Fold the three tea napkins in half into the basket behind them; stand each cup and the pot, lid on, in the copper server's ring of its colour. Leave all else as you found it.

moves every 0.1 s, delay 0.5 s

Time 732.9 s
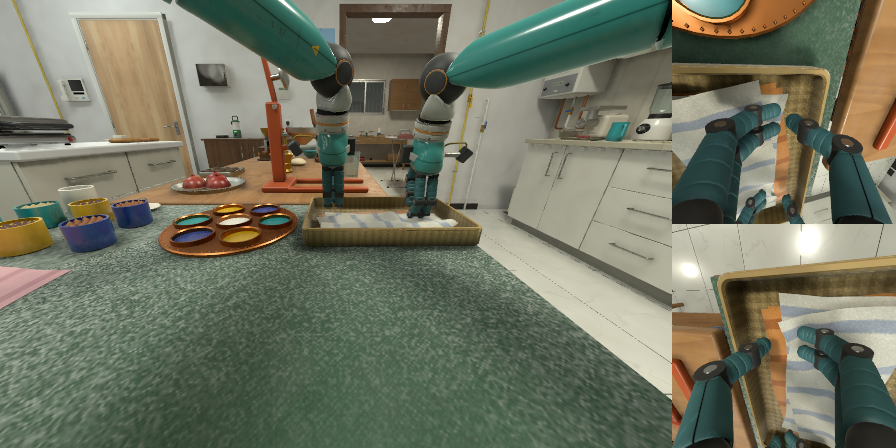C522 R541540373500596526501526404028t500477645i512522647m488522647e590470303 L497537377500597525499475597009t500514645i512487646m488487646e450460308 E500522

Ri500501500m500501501 L500503500
hold
L500503501
hold
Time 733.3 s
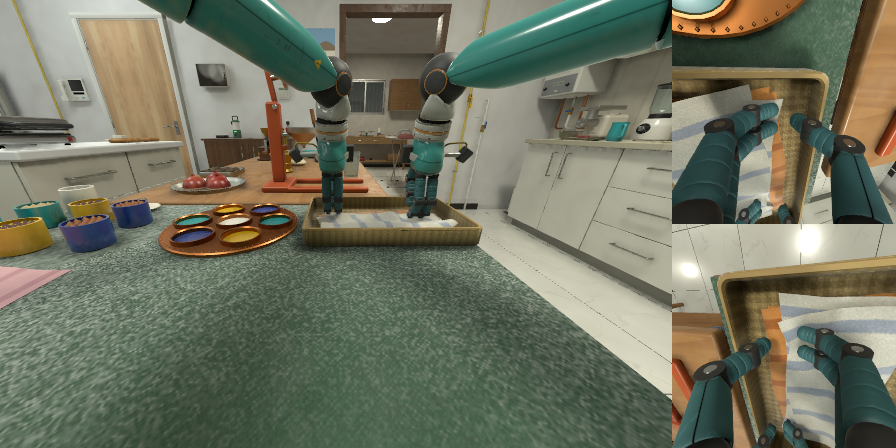C522 R541540373500597526501526403028t500477645i512522647m488522647e590470303 L497540378500597525499475597012t500515645i512486647m488486647e452463308 E500522

hold
R501501501 Li500498501
R502501501
R504501502 Lm500498501
R506501502m500502500
R507501502 Li500497501
R506501503
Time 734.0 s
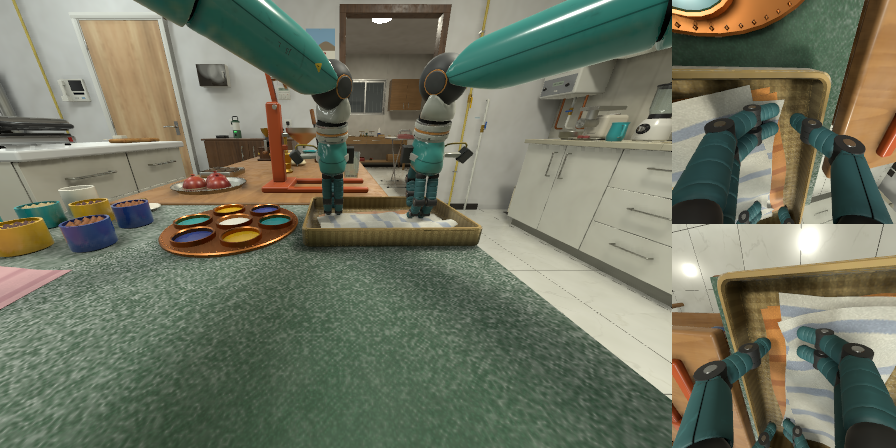C522 R541540373500596526501526404027t500477645i512522647m488522647e590470303 L497541378500597525499475597011t500515645i512487646m488487646e452463308 E500522

R506501503 Li500497502
R506502502
R506502502 Lm500497501
R506501502
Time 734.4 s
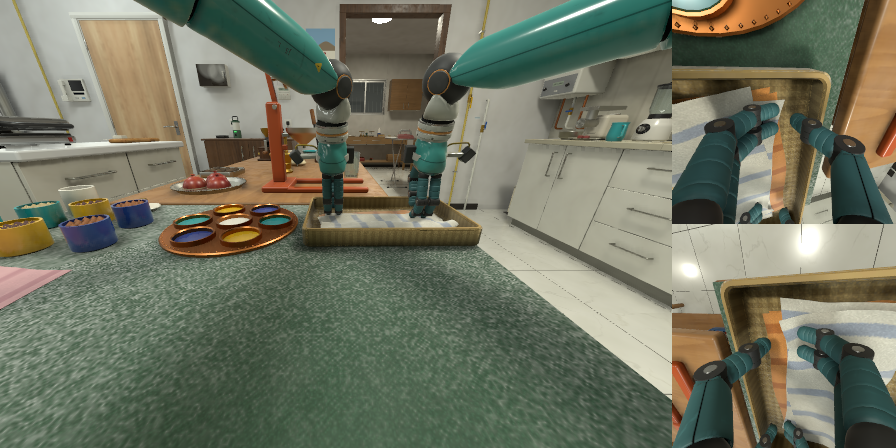C522 R544540374500597526501526404028t500477645i512522647m488522647e591470303 L497540378500597525499475597011t500515645i512487646m488487646e452463308 E500522

R505501502 Li500496501
R504502502
hold
hold
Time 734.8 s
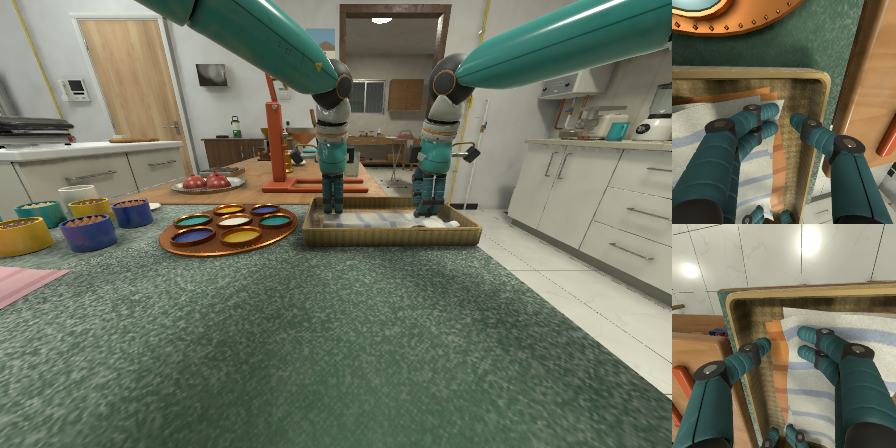C522 R546540375500596526501526404028t500477645i512522646m488522647e592470302 L497540378500597525499475597011t500515645i512487647m488486646e452463308 E500522

Rm500501501
hold
R501501501t500495500i500505501m500505501 L500503500t500504500i500491501m500493501
R501499501t500491500i500511500m500512500 L500500500t500513500i500481501m500483501
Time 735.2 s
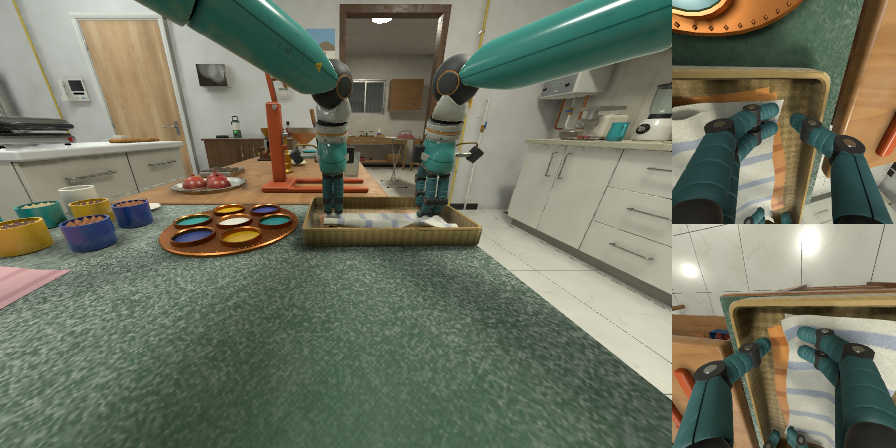C522 R547540375500597526500526403028t500477645i512522646m488522647e593470302 L497540378500597525499475597012t500515645i512486646m488486646e452463308 E500522

R501495501i500513500m500513500 L500497500t500516500i500474500m500475500
R500489500i500512500m500512500 L500491499i500475500m500476500
R499484500i500505500m500505500e500487500 L499486500t500511500i500480499m500481499
R499480500i500499500m500499500e500486500 L499480500t500508500i500494500m500494500
R498478498499500500500i500496500m500496500 L500479497i500507500m500506500
R495479492 L499478492t500500501i500511500m500509500
R492480487499500500500 L497480486499500500500t500498500i500509500m500508500
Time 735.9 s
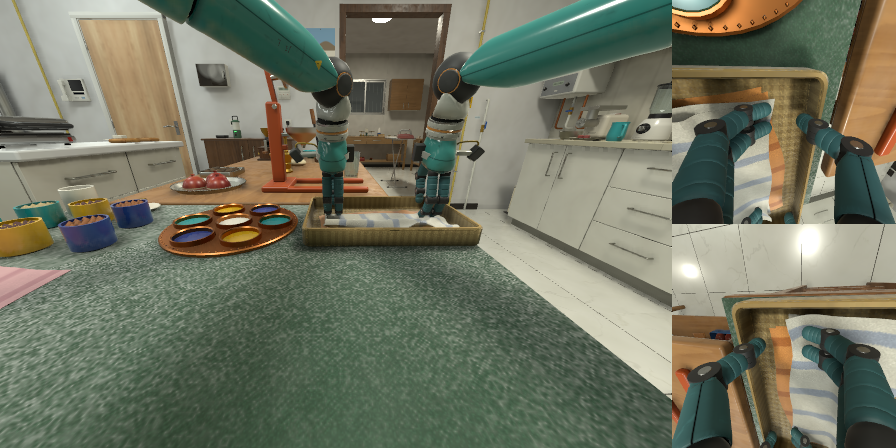C522 R548539375500597526501526403045t500469646i512532647m488532647e593469302 L497539378500597525499475597037t500525645i512471646m488471647e451462308 E500522

R489482482498500500500 L495481481498500500500
R486484479497500500500 L495484477497500500500
R487489479 L495487477497500500500
R489493482498500500500 L496491480497500500500
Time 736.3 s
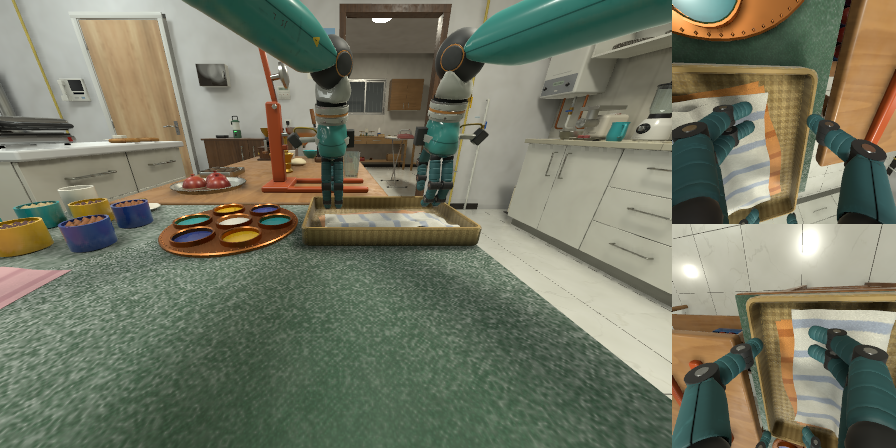C522 R547530374500597526501526403047t500468645i512533647m488533647e594463301 L497531377500597525499475597055t500534645i512462646m488463646e449455307 E500522

R492495487498500500500 L497495486
R494497492 L498498492
L499500496499500500500
hold
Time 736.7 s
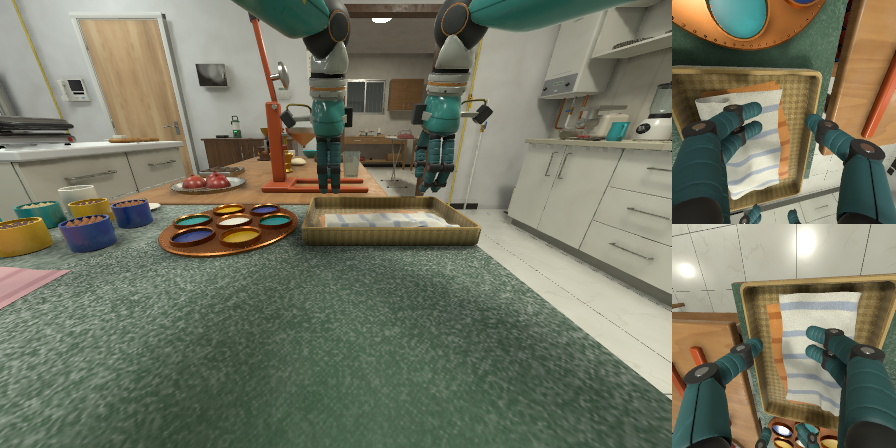C523 R540521363500597523501523403046t500468645i512531647m488532647e593458297 L493521365500597523499477597047t500532645i512469646m488469646e439445303 E500522

R500501500
hold
L500500500
hold
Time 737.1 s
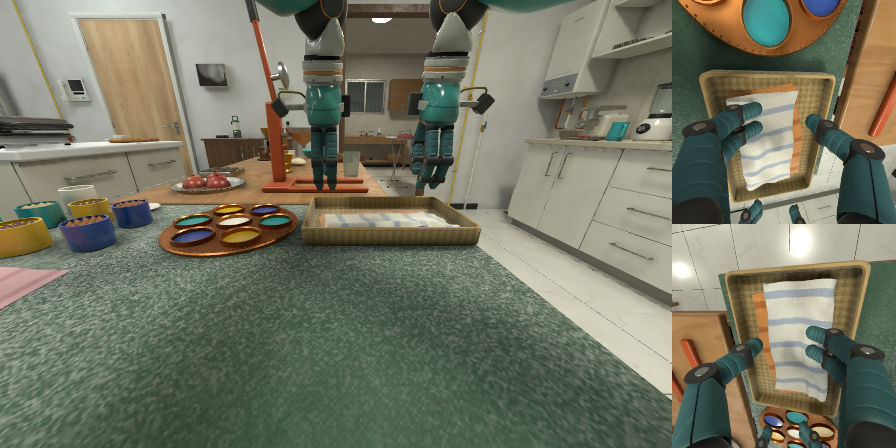C522 R539520361500598521501521402046t500468645i512531647m488532647e595458300 L494521363500598521499479598046t500532645i512469646m488469646e438444305 E500522

B500501500
B500504500
B500508500
B500512500
B500516500
B500519500
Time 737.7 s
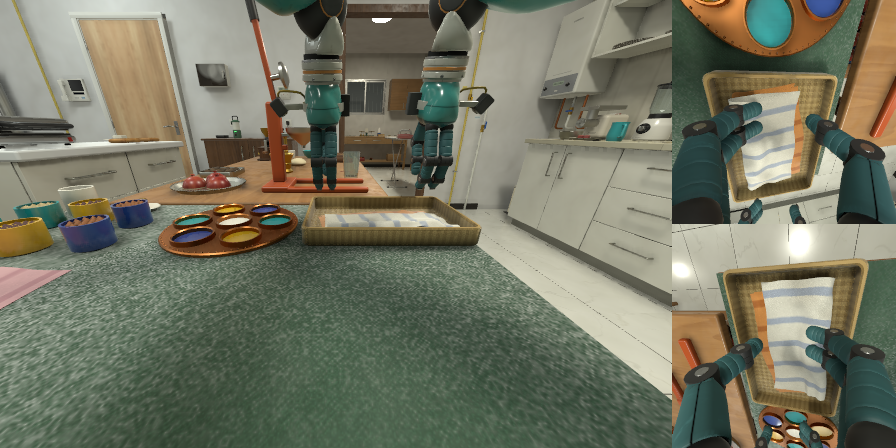C522 R539521361500598521501521402046t500468645i512531647m488532647e595459300 L494521363500598520499480598046t500532645i512469646m488469646e438444305 E500522

B500523500
B500526500
B500529500
B500532500
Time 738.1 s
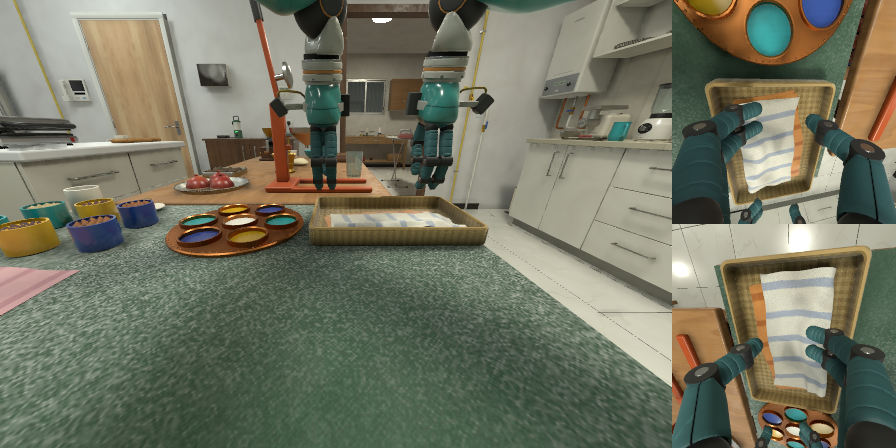C522 R539519356500598521499521402046t500468645i512531647m488532647e595457295 L494519359501598520500480598046t500532645i512469646m488469646e438443302 E500522

B500534500
B500535500
B500536501
B500537501
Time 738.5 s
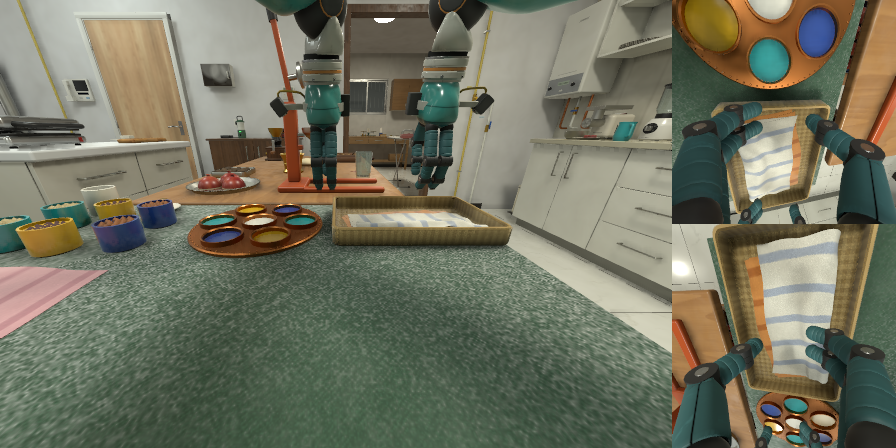C522 R537518356500598521499521402046t500468645i512531647m488532647e592456294 L492518359501598520500480598046t500532645i512469646m488469646e435442302 E500522

B500538500
B500537500
B500537500
B500536500
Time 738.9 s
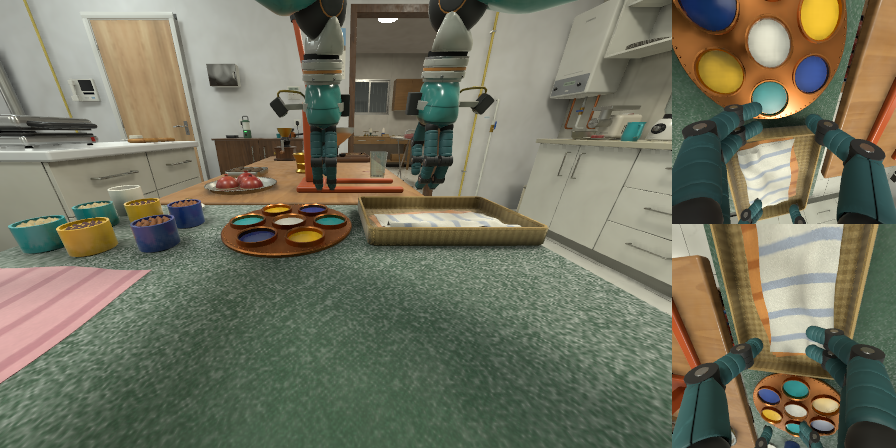C522 R533519357500598521501521402046t500468645i512531647m488532647e590457296 L488519359500598520498480598046t500532645i512469646m488469646e433443300 E500522

B500534500
B500532500
B500530500
B500528500
